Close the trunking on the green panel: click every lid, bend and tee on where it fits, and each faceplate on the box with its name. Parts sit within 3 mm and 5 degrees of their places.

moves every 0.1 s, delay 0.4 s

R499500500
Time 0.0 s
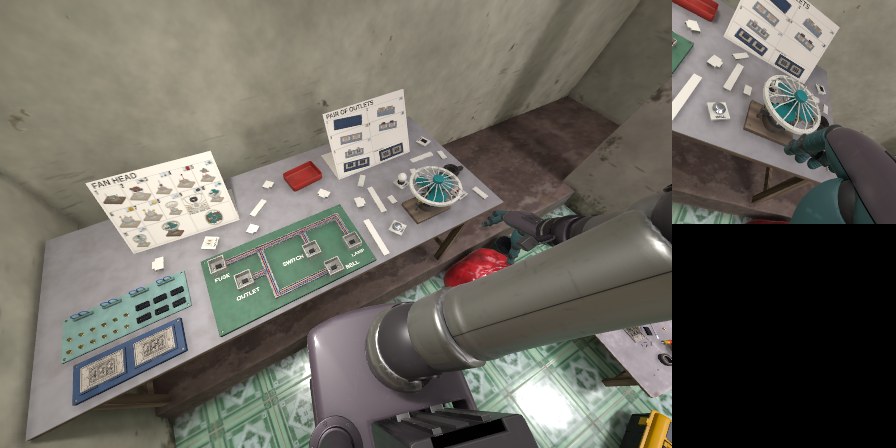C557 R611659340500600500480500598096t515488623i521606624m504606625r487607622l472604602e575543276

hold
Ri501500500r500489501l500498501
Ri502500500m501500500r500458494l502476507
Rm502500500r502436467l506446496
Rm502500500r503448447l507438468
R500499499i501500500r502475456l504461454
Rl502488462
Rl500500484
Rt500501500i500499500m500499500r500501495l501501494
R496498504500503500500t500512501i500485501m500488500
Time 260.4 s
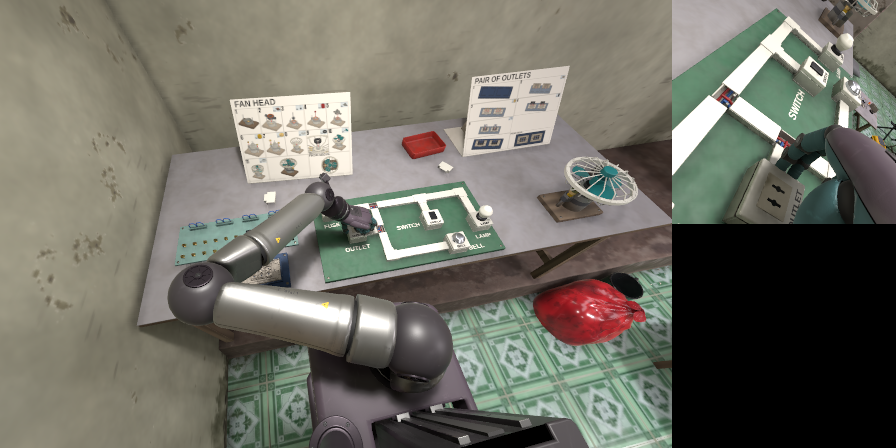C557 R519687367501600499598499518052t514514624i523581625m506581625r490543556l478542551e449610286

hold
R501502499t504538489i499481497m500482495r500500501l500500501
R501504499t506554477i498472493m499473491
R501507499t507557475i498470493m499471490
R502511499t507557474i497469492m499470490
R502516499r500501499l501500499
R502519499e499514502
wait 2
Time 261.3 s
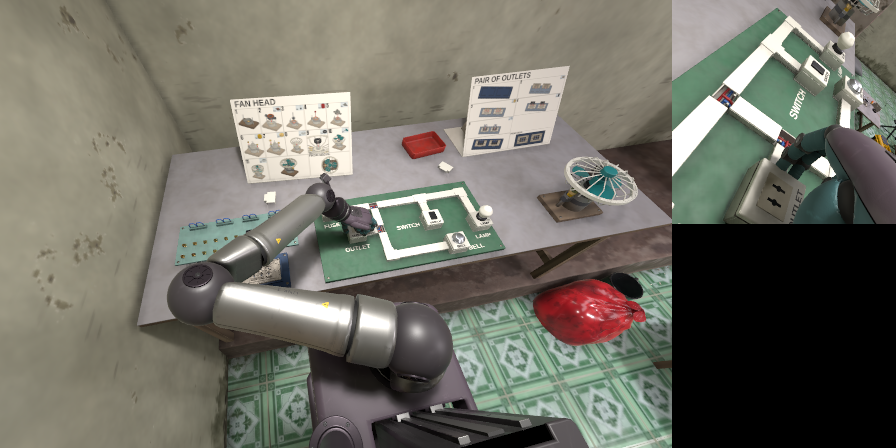C557 R519688367500600500598500518051t515515624i524581625m506581625r490543557l478542552e449610286

R501509498
R501503498
R501498498
R501495498
R501495498
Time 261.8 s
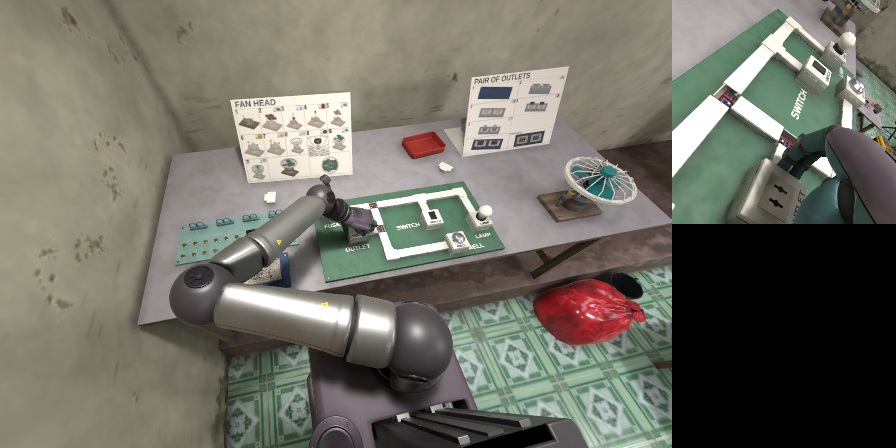C557 R520689368501600501598499518051t515513624i522579625m506579624r490543556l478542551e449612287

R501495498
hold
hold
R501498499t504546484i499477495m500478493
R501499499t501517498i500492500m500492499
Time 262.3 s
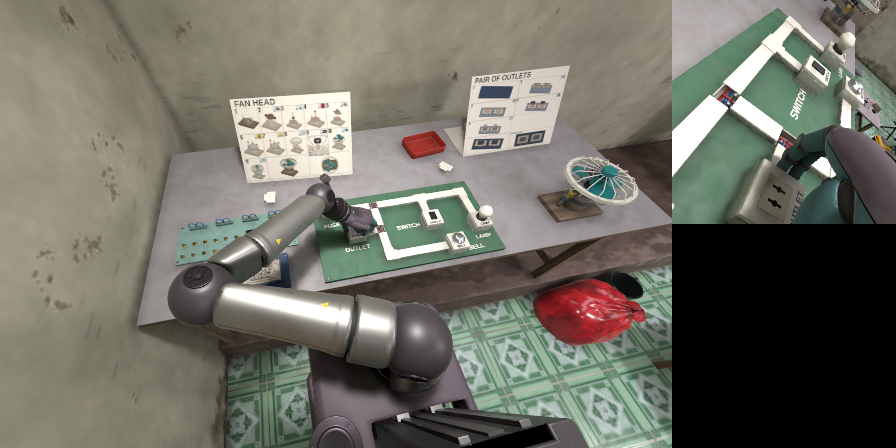C557 R519688366501600500598499518051t515514624i522580625m506580625r490543556l478542551e449610286

Rt500499500i500501500m500501500
R501499499t500497500i499503500m499503500
R501499499t500496499i499505500m499505500
R501497499t500486499i500514500m500514500r500498504l500498504
R501489499t500490499i501512500m500512500r500499503l500499503
R497479502500499500500t499506500i501497500m501496500r500497510l500498508
R480474510500497500500t499513501i501489500m500488500
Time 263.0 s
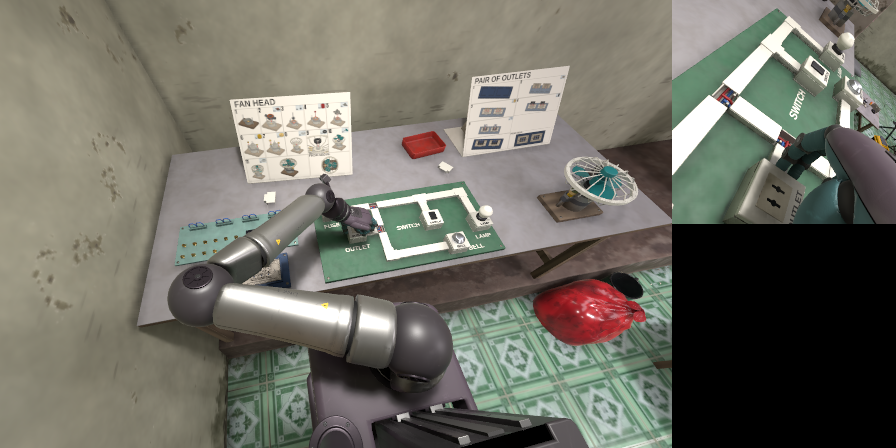C557 R519688366501600500598499518056t516511625i523582625m506582625r490543556l478542551e449611286

R460475521500495500500i500489500m500488500e499497491
R441482531500492500500t500504500i500496500e498504492
R430490536500491500500t500502500i500495500m500497500e499508499
R424496539500489500500t500502500i500498500r500500499e499512503
R423500540500488501500t500501500i500497500m500498500r500501500e500513509
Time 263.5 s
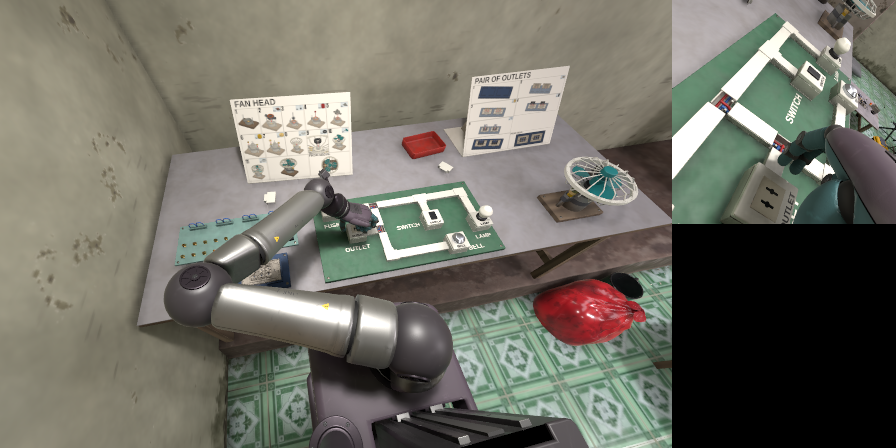C557 R518683367500600500598500519062t515509624i524586626m506586625r490540565l478539558e449608285

R422501540500487501500t501507499i500497499m500496499r500501499
R422502540500487501500t501500500i500499500m500499500r499500500
R422501540500487501500t500499500
R423502540501488501500
R425501539501489501500m500501500e511515539
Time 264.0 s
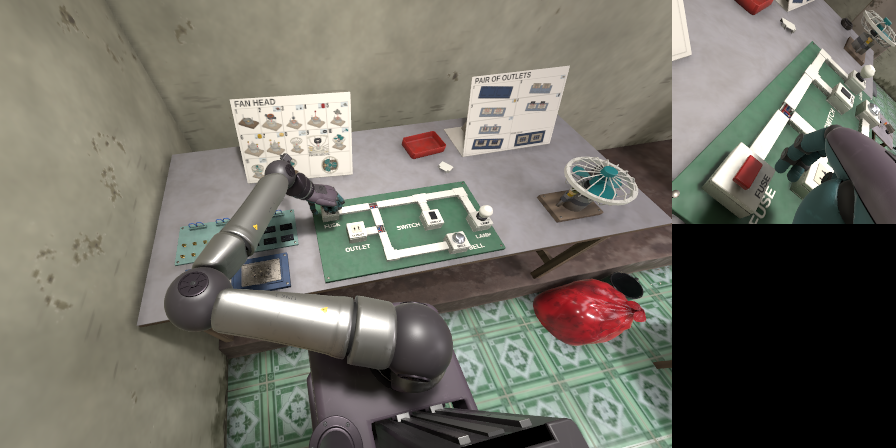C557 R490679382501600500595499532050t515515625i524580626m506579625r490540566l478539559e449611284

R430501536501490501500r501500500
R444501528500492501500
R461500520500494501500
R478500511
hold
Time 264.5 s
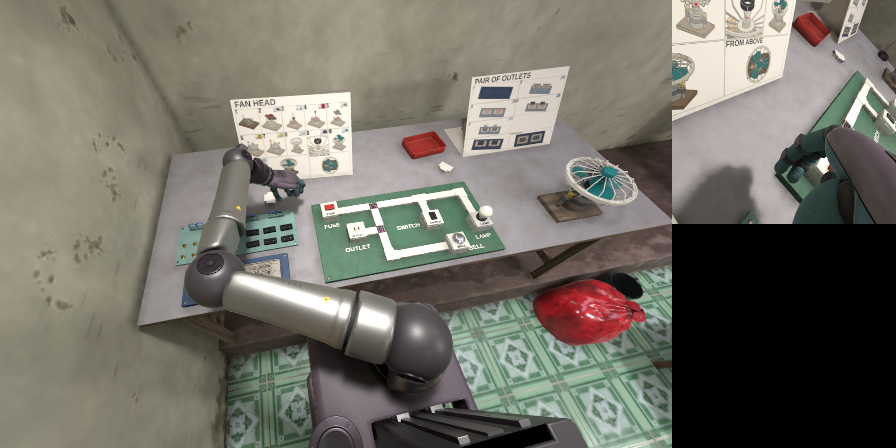C557 R458680398501600500588499547048t515515624i524579626m506578625r489540566l478539559e451615296

hold
hold
hold
hold
hold
